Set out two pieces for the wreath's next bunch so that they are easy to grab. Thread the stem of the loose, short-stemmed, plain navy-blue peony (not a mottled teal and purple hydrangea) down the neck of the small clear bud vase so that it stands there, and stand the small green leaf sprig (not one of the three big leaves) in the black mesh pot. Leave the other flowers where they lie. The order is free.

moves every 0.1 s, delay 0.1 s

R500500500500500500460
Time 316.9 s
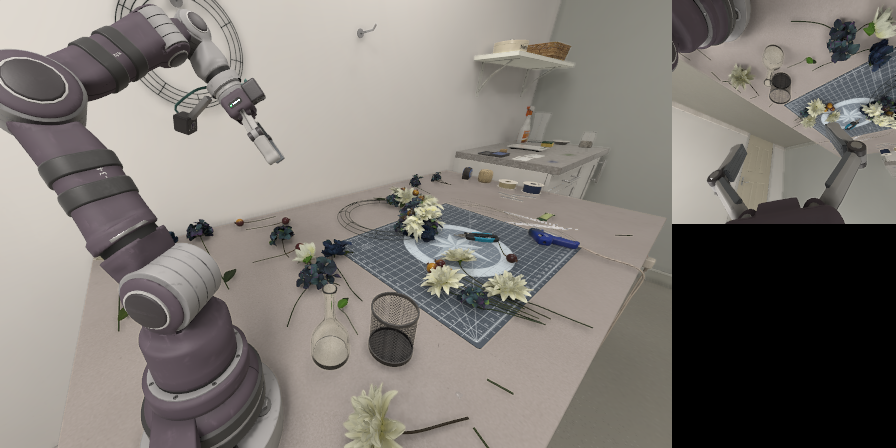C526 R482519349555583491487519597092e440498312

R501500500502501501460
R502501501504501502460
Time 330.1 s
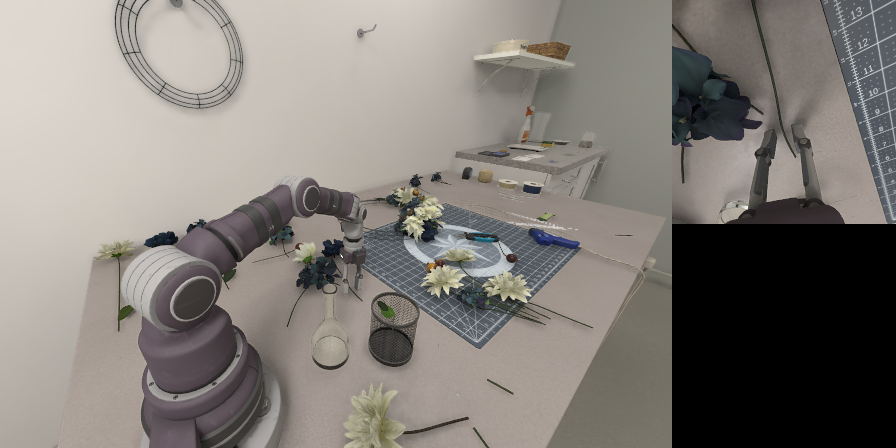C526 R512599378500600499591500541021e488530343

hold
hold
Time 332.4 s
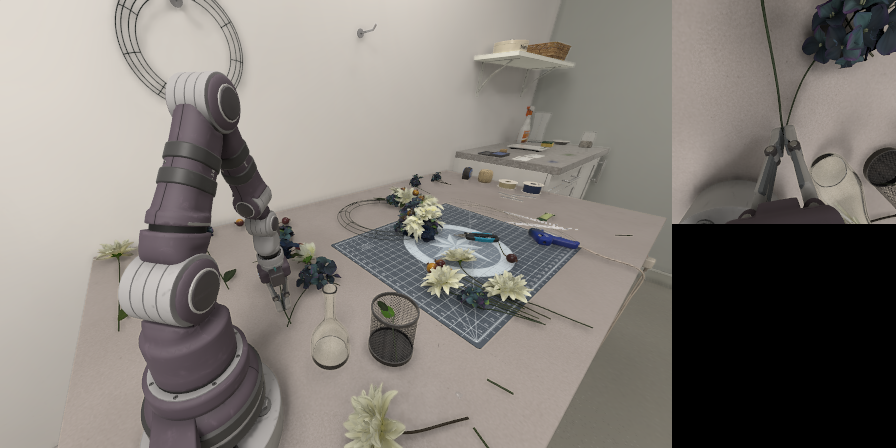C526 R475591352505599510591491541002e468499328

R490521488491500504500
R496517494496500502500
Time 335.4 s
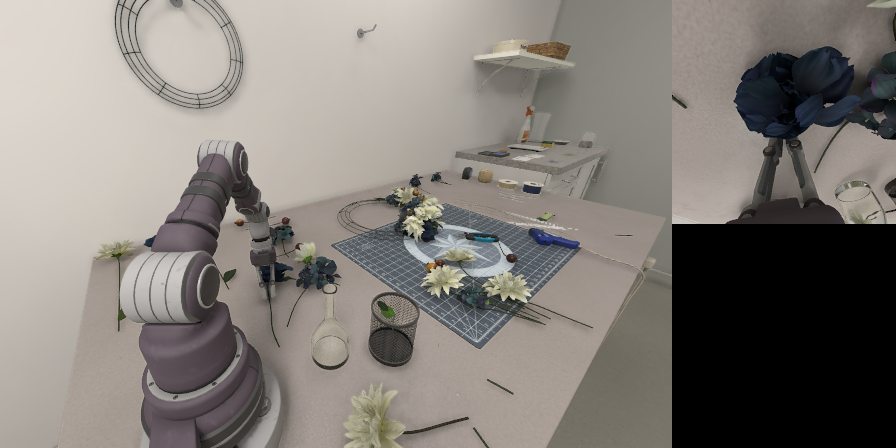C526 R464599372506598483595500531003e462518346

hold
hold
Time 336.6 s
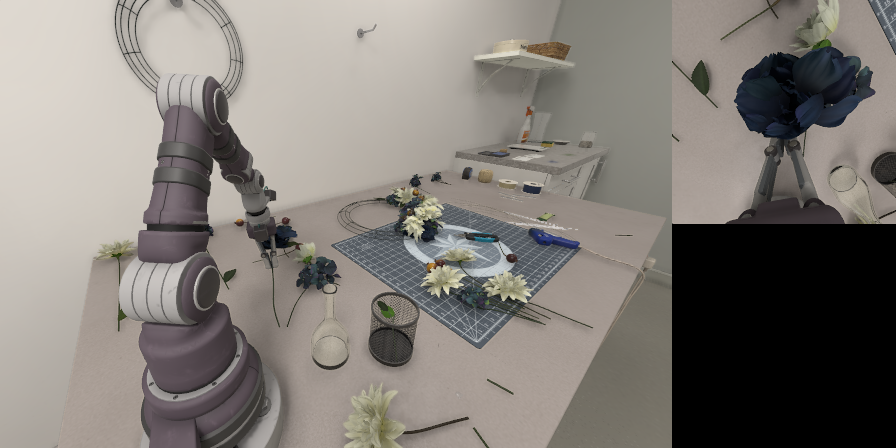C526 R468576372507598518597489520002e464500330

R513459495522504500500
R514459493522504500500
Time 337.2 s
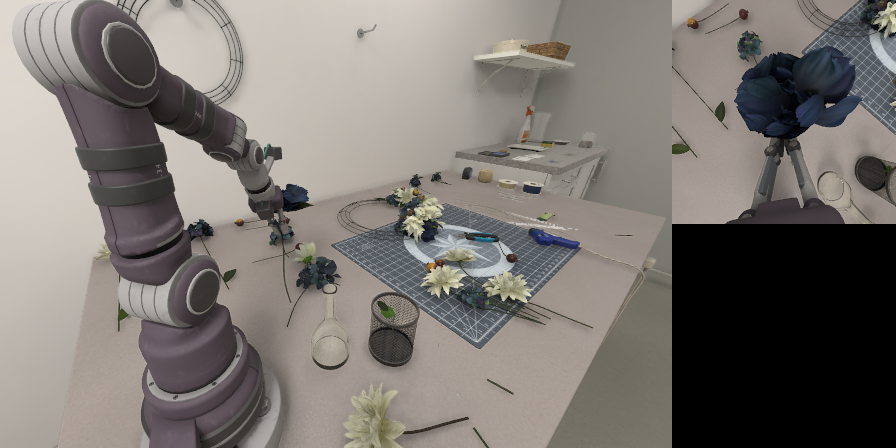C526 R476554368509583555599485507002e462492303

R522460481522502502500
R523461479522502503500
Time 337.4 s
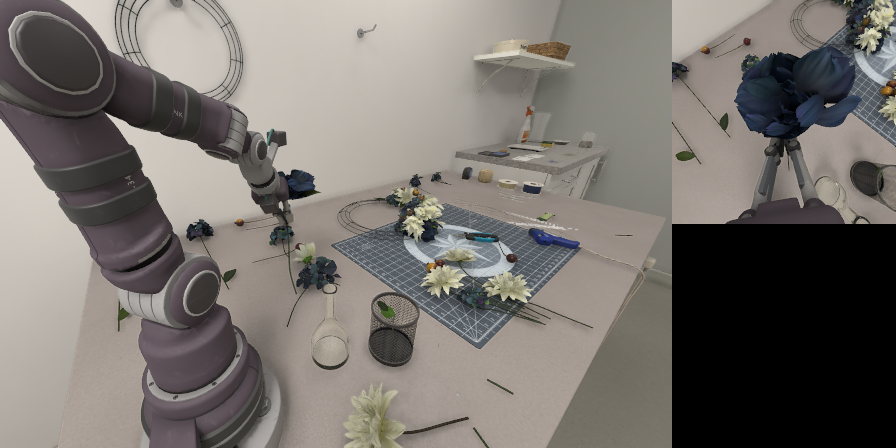C526 R479546365509575566599486503002e460493295

R524463476522502504500
R526464472522502504500
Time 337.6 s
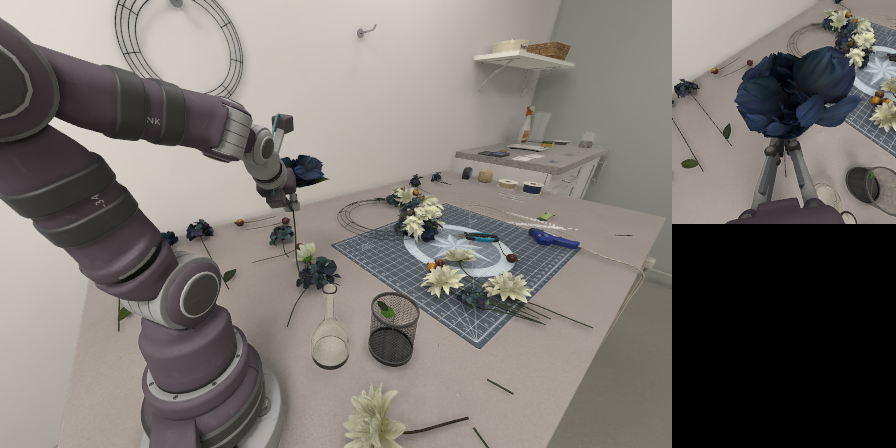C526 R483539361508565575599487500002e457495287

R527467468522501505500
R528470464521501505500
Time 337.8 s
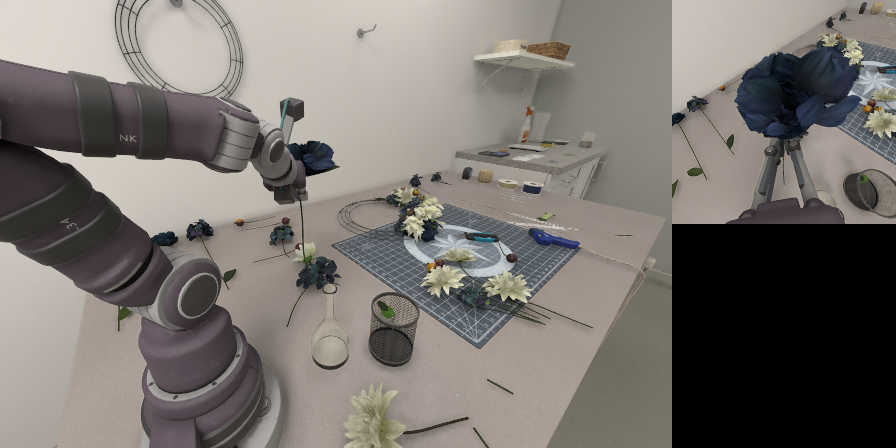C526 R488533356507554584599490498002e456498282

R529475460521501507500
R528481457520501507500
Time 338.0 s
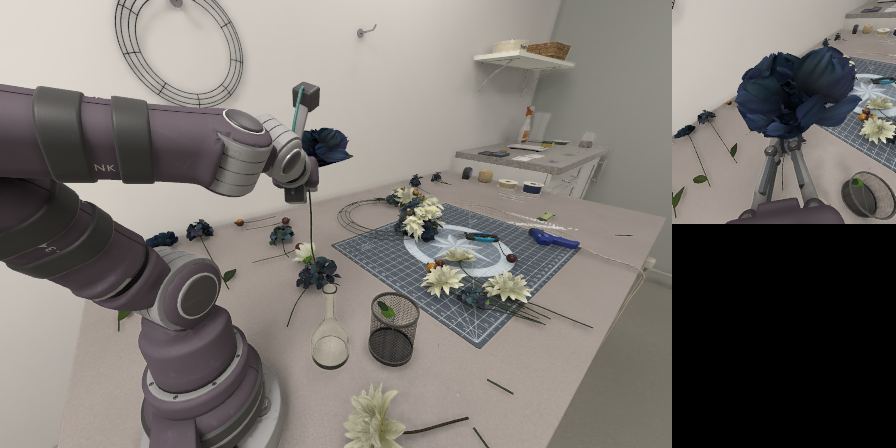C526 R493527349506543590600494496002e455500278

R524491456518501508500
R518500460515501507500
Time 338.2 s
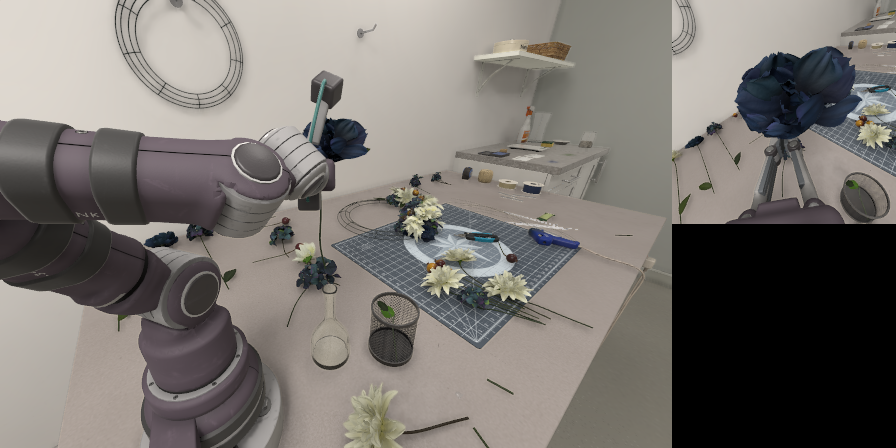C526 R498524342505531595600499495002e457503274

R512505469510500506500
R507506480506500504500
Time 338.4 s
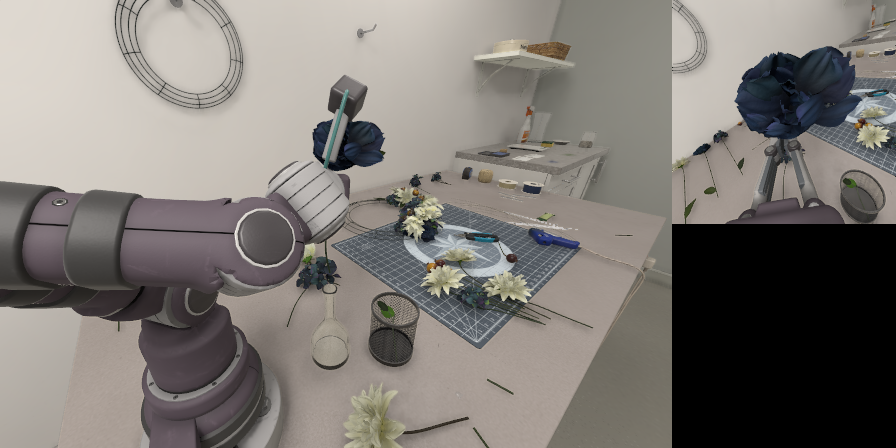C526 R501524334504521598600504495002e458507269

R503505490503500503500
R501503496
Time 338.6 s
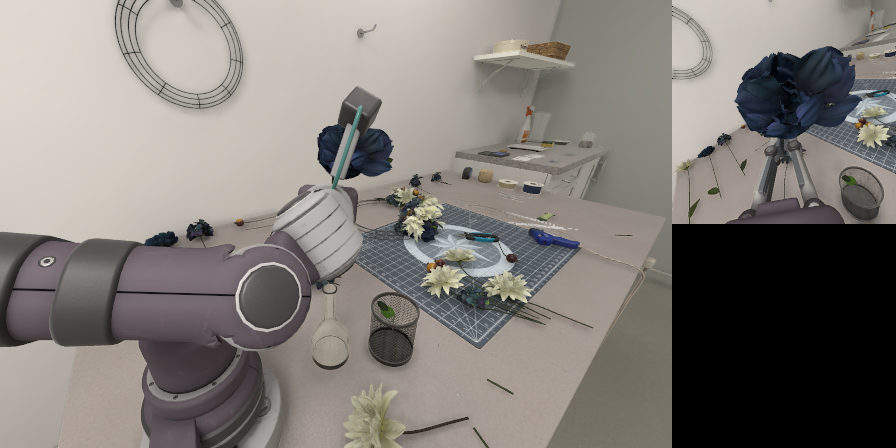C526 R502525331504518598600506495002e459510267

hold
hold
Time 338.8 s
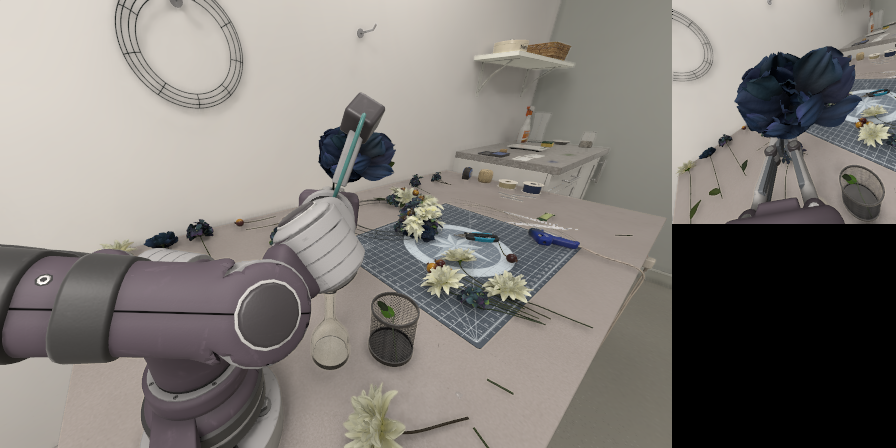C526 R502526331504517598600507495002e459510266

hold
R500503498
R500506497499500499500
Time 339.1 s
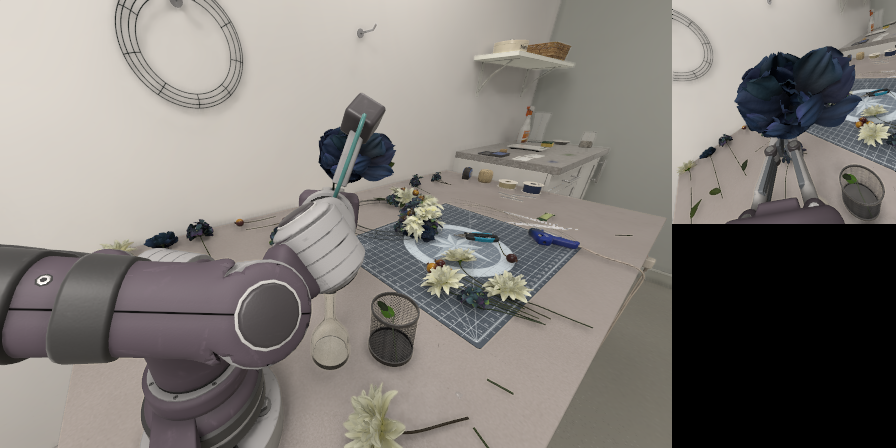C526 R502526331503518598600507495002e459510266

R500510497
R500513499
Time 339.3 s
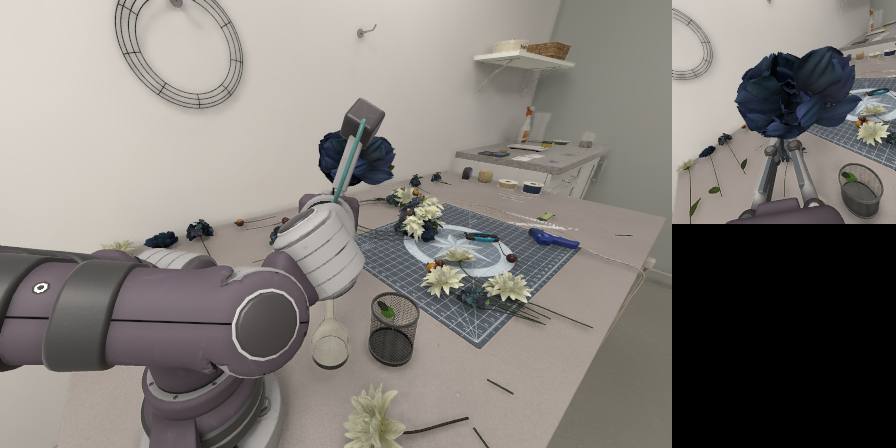C526 R502527330504518598600507495002e459511266

R500516500
R501518500
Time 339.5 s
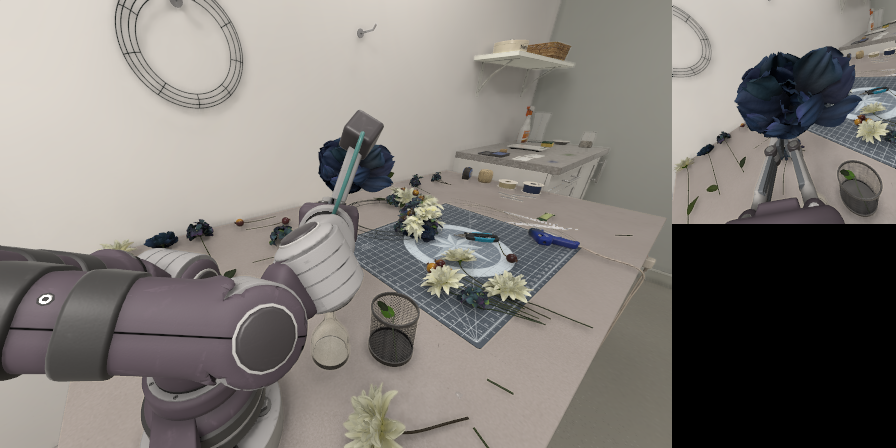C526 R502529330504518598600506495002e459511266

R501519500
R501520500
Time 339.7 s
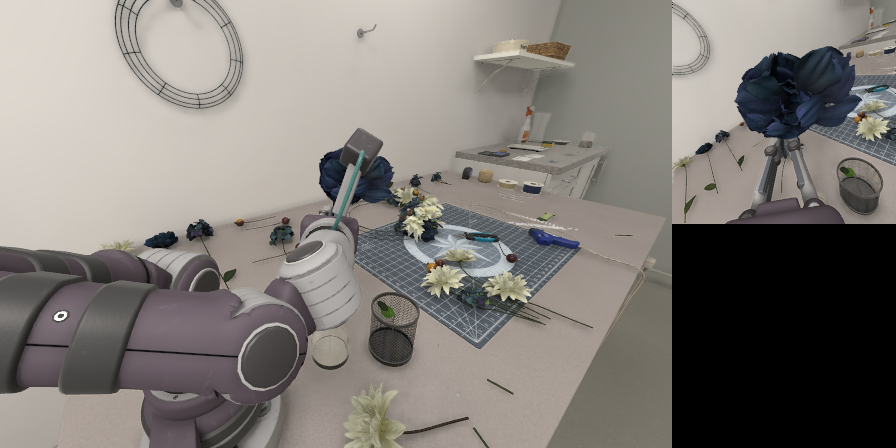C526 R502533330504518598600506495002e460511266

R501521500
R501521500
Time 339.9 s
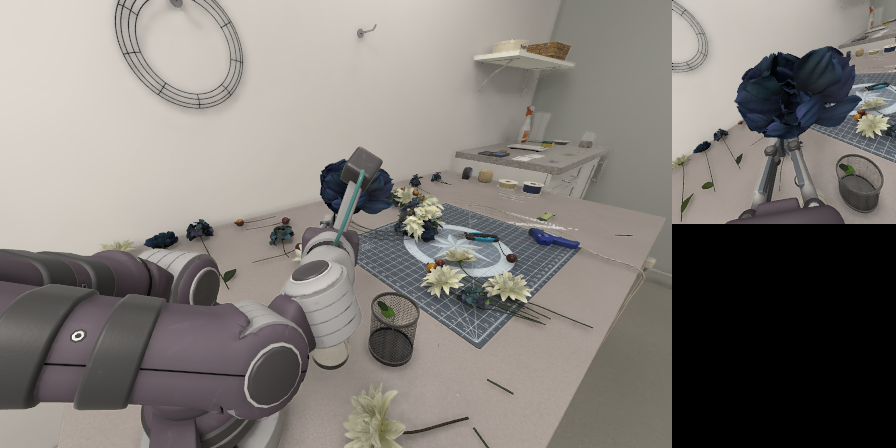C526 R502536330504518598600506495002e461512265

R501520500
R500517500
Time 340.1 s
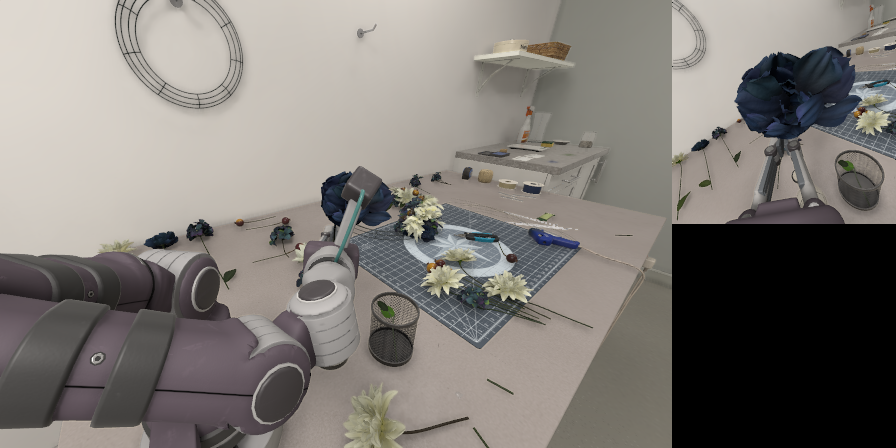C526 R502540330504518598600506495002e463513264

R500511500
hold
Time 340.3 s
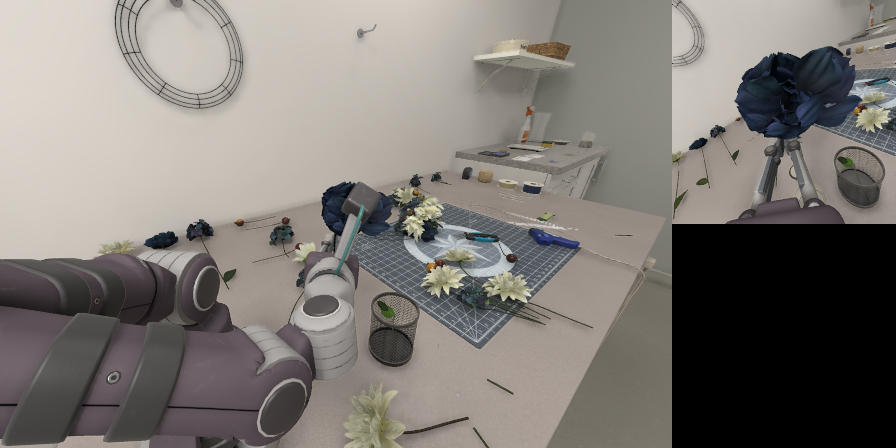C526 R502543330504518598600506495002e464514264

hold
hold
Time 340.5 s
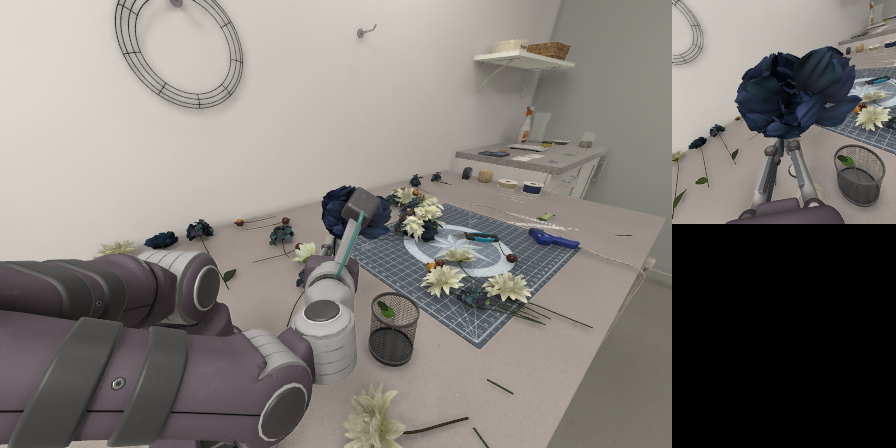C526 R502544330504518598600506495002e464514264

R499505500500500499500
R497511500500500497500
R496519500500500495500
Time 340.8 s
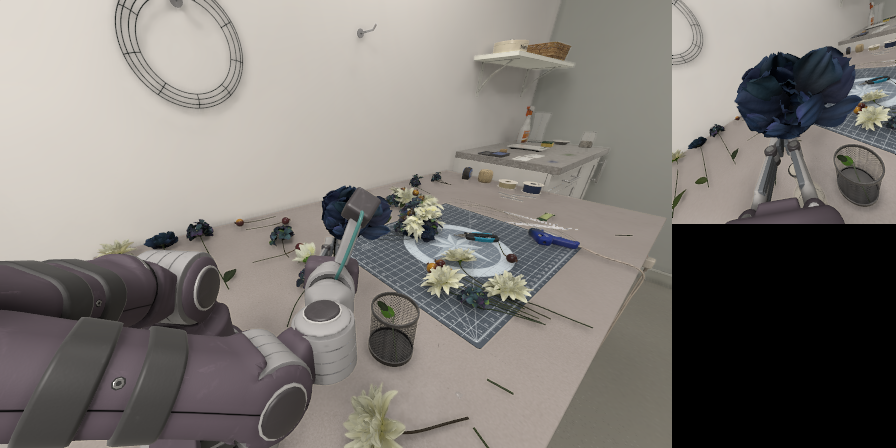C526 R502544330504518598600506495002e464514264

R495525500500500494500
R496526500499499494500e504517491
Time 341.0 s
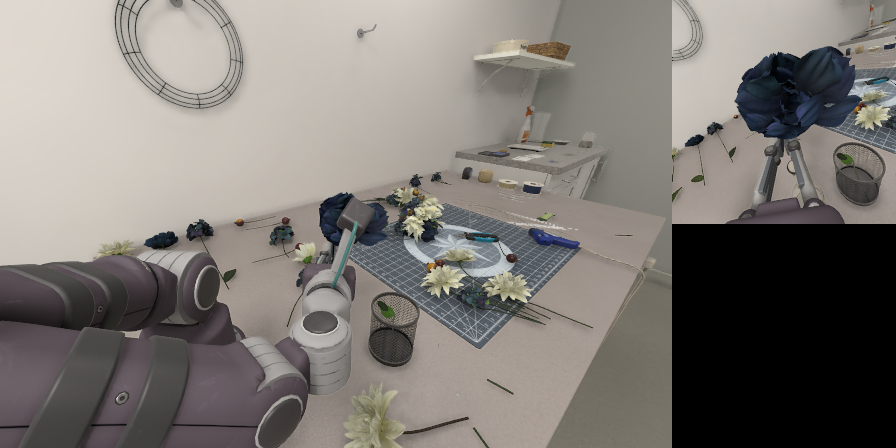C526 R501547330504518598600503495002e465515263

R496525500499499496500e503520490
R498522500e502519492
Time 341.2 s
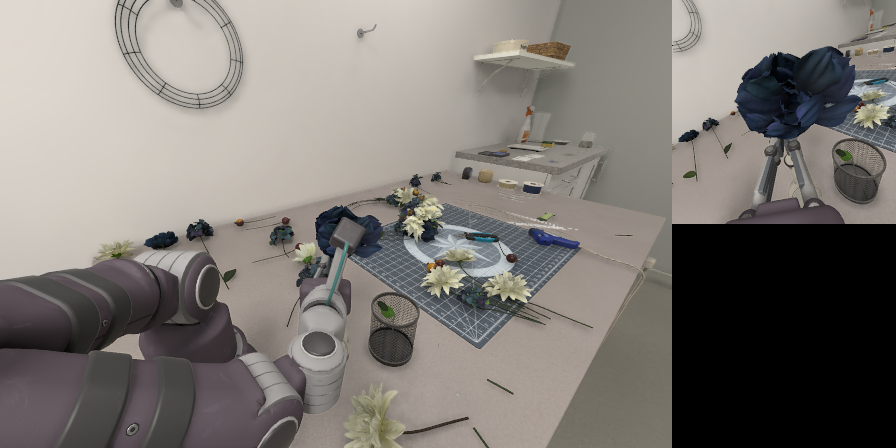C526 R501552330505517598600499495002e466518261

R499519500499500499500e503516494
R500516500e503514495
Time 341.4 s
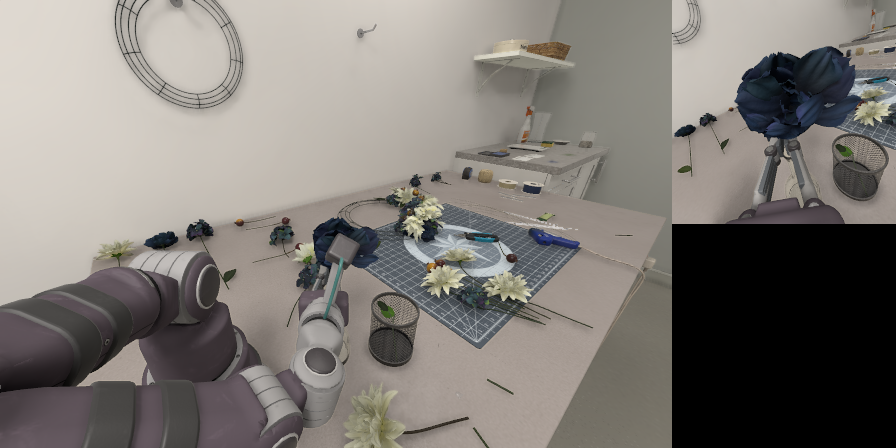C526 R500556330505518598600498496002e466522260

R500513500e502512496
R500508500500500500500
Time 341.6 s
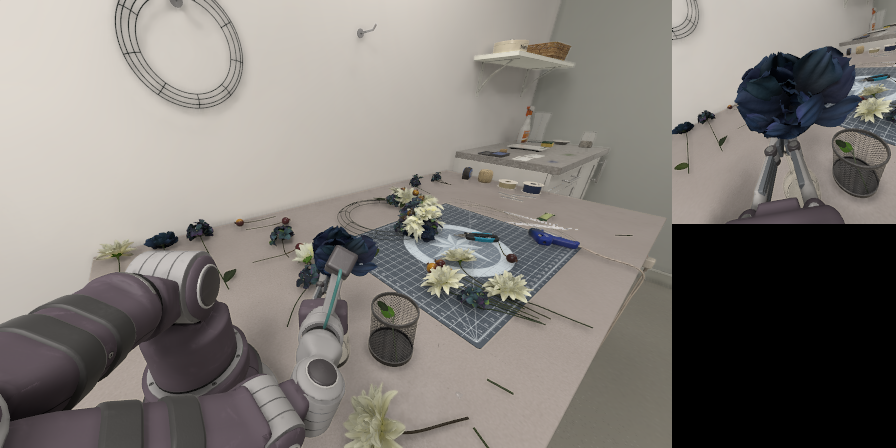C526 R500559330505518598600497496002e467524259

hold
hold
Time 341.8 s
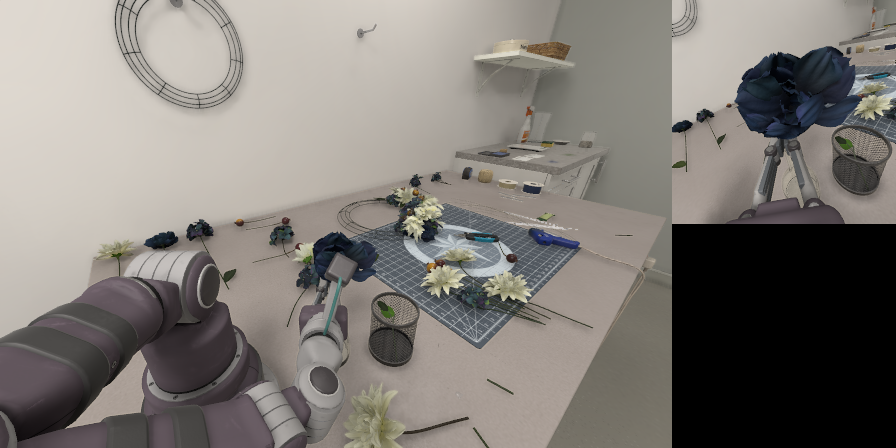C526 R500561330505518598600497496002e467526258

hold
R500500500500500500514
hold
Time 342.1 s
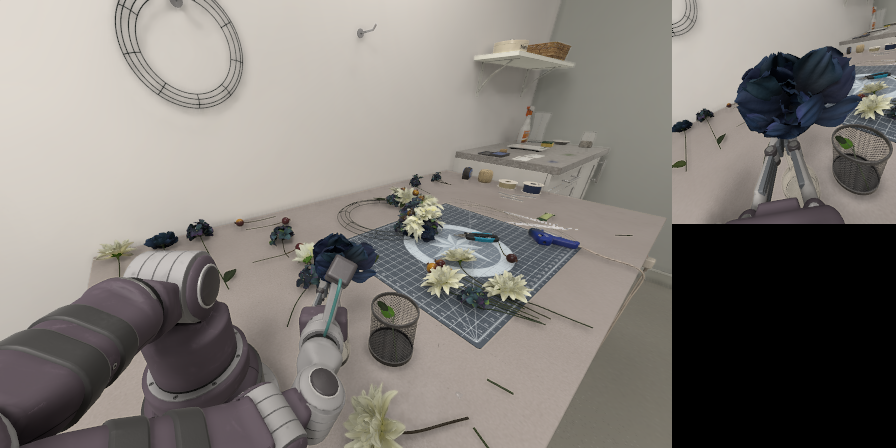C526 R500561330505518598600497496002e467526258

hold
hold
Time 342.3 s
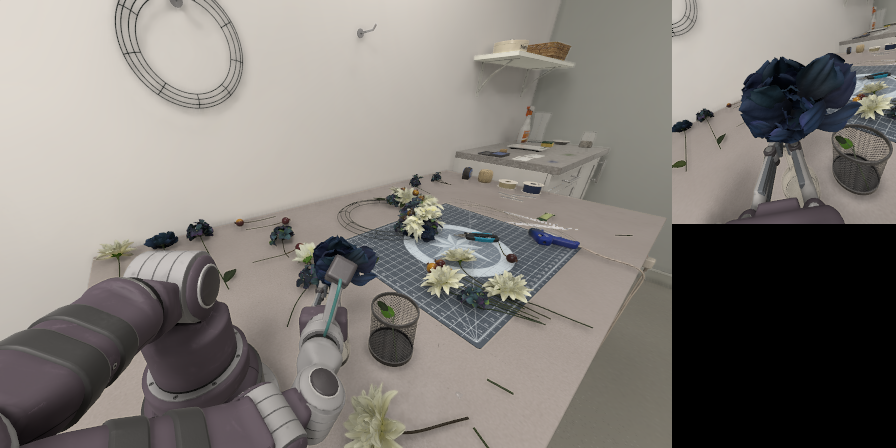C526 R500561330505518598600497496007e467526258

hold
hold
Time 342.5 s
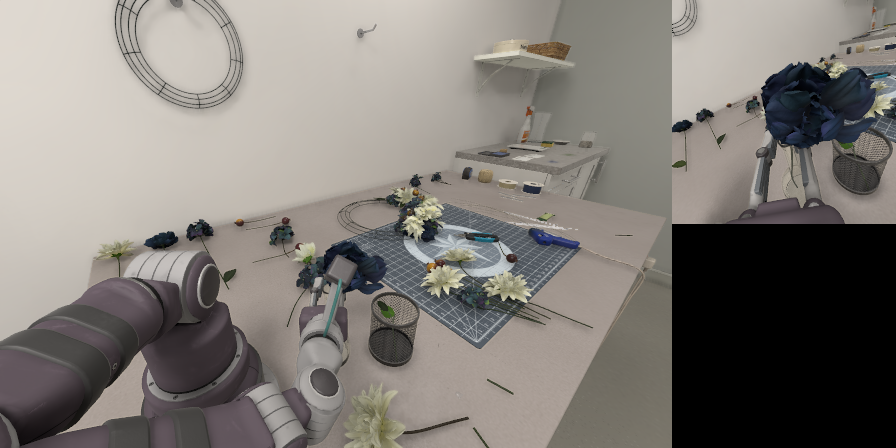C526 R500561330505518598600497496020e467526258

R500500499
R500500495
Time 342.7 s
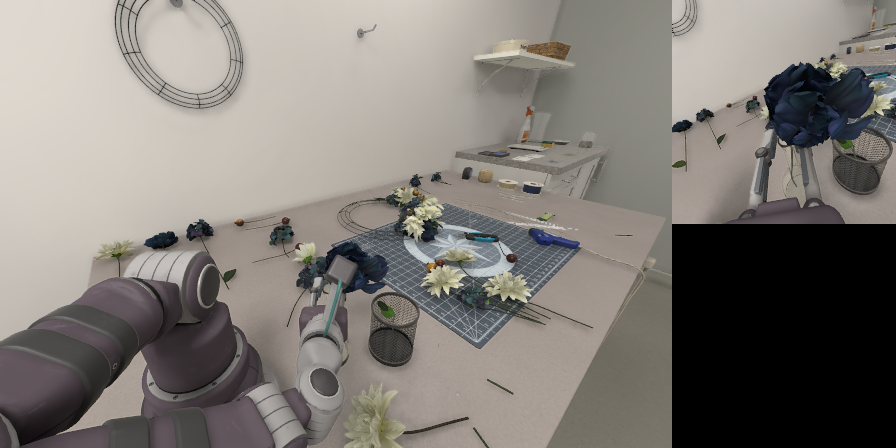C526 R500561330505518598600497496020e467526258

R500500491
R499500487
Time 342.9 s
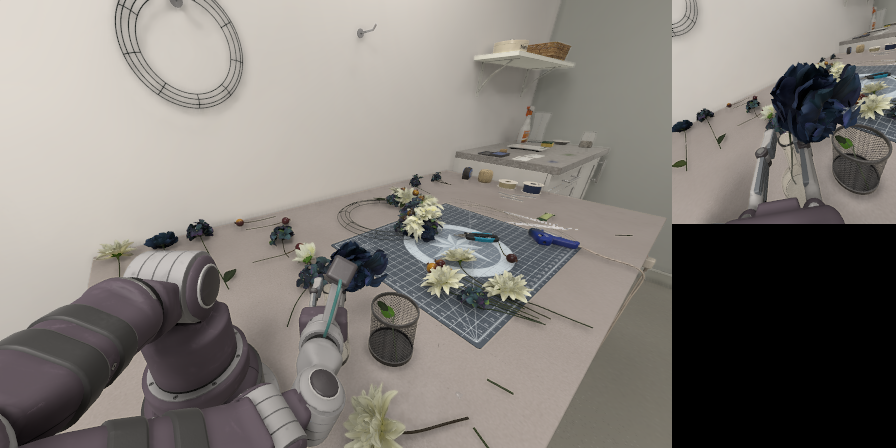C526 R500561329504518598600497496020e467526258

R499500484
R499500483
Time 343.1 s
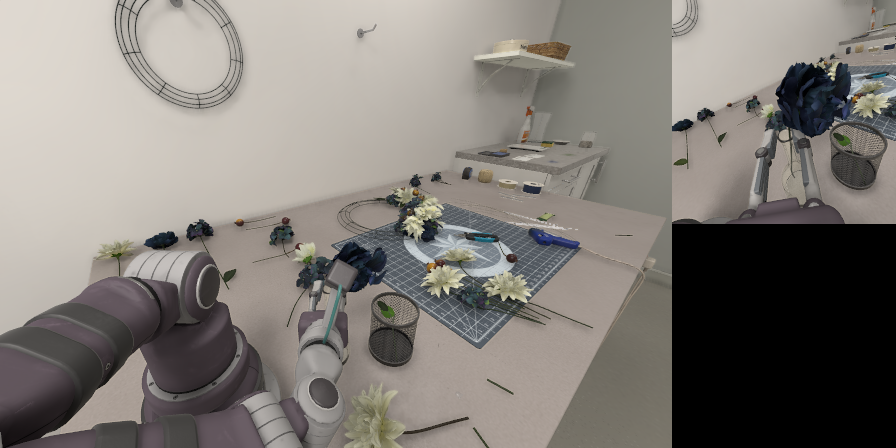C526 R500561327505518598600497496020e466526258

R500500481
R499500478
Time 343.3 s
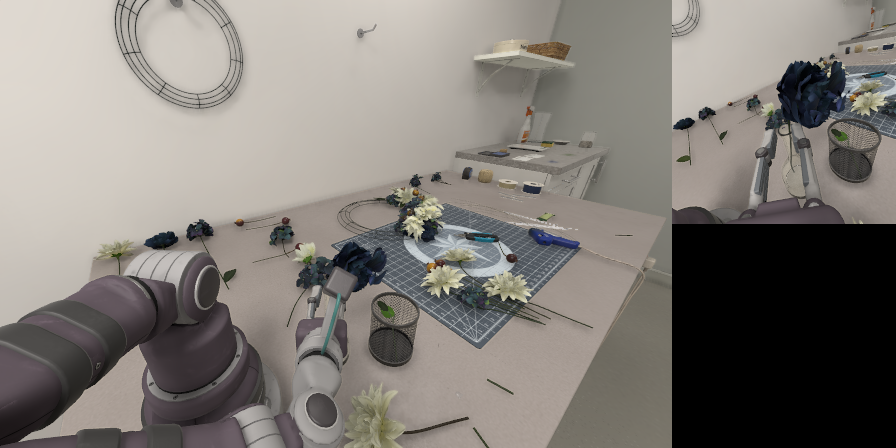C526 R500561324505518598600497496020e464525258

R499500473500500500540
R499498468
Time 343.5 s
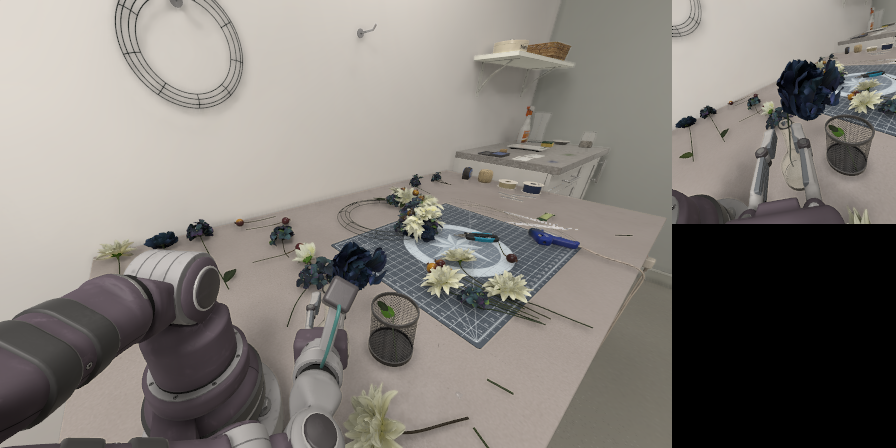C526 R500561320505518598600497496020e462525258

R499495464
R498493461
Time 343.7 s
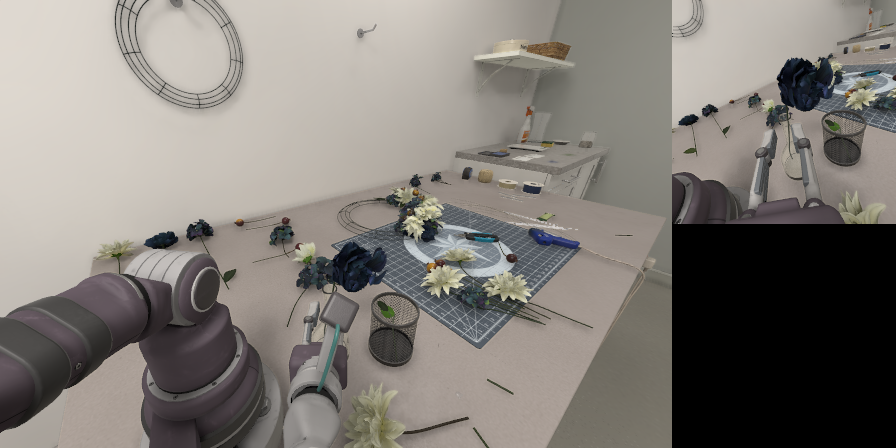C526 R499561315505518598600497496021e460525258

R498492462
R498493469
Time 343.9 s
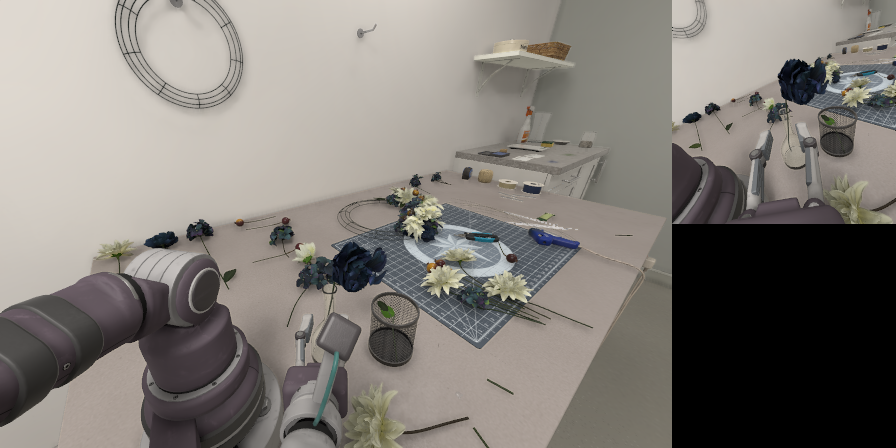C526 R499560308505518598600497496035e458524259

R499494478
R500496488
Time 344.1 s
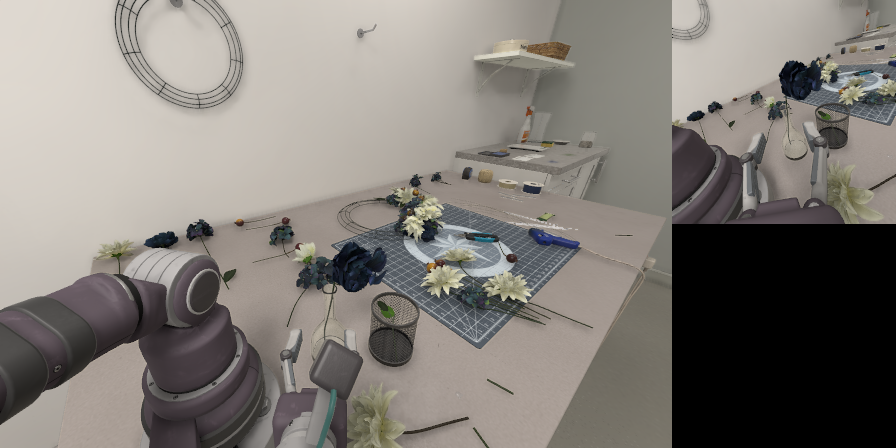C526 R499558301505518598600497496053e456525259

hold
hold
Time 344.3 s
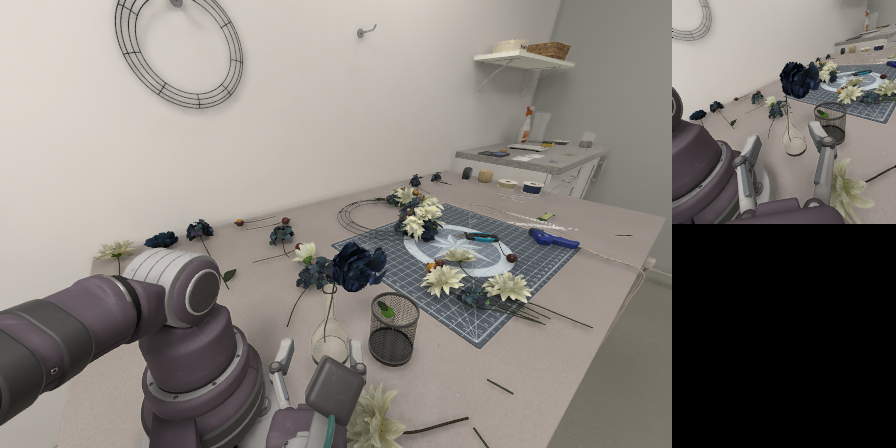C526 R499558299505518598600497496060e455526259

hold
hold
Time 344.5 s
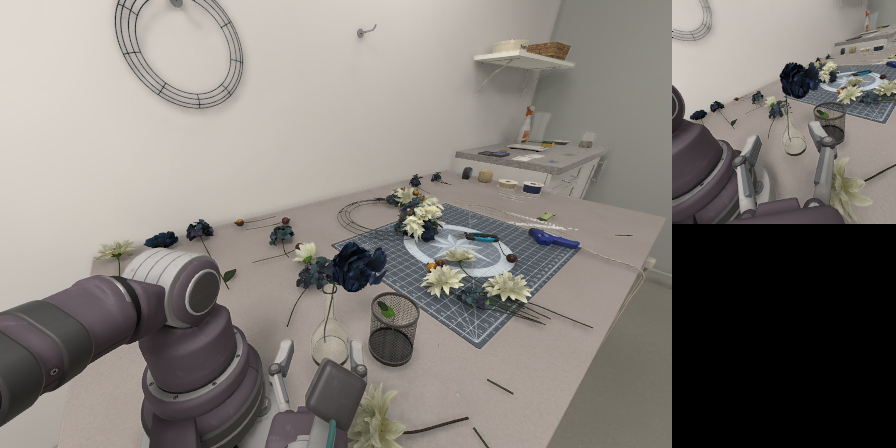C526 R499557298505518598600497496060e455526258

hold
hold
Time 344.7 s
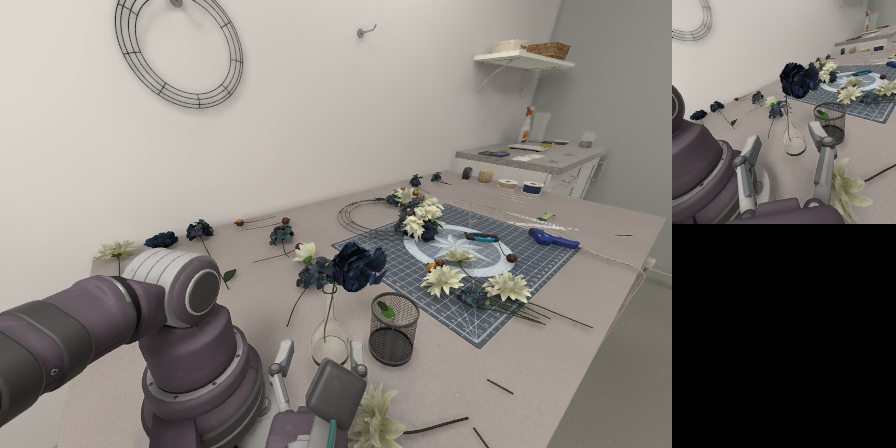C526 R499557298505518598600497496060e455526258

hold
hold
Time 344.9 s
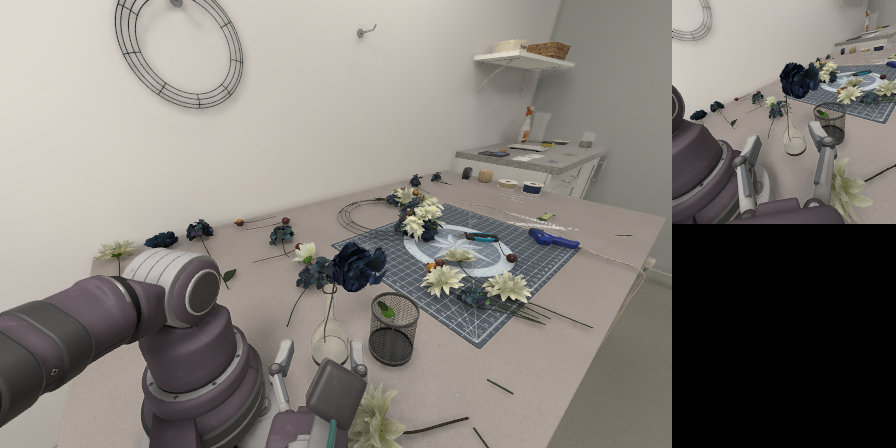C526 R499557298505518598600497496060e455526258

hold
hold
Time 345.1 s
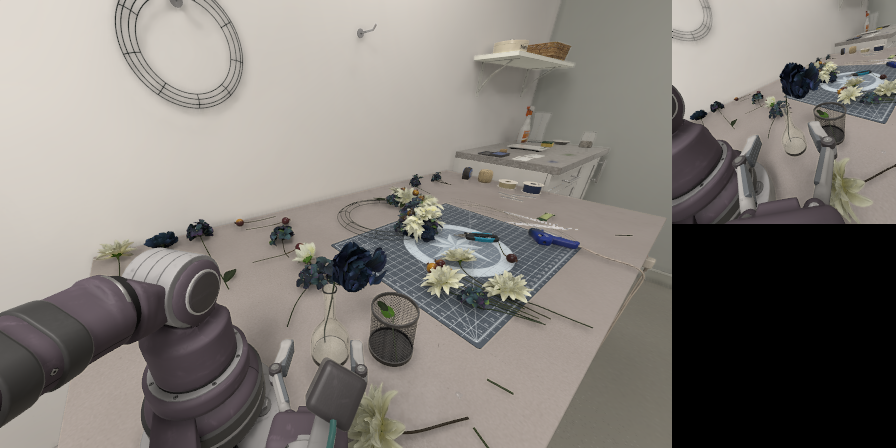C526 R499557298505518598600497496060e455526258

done
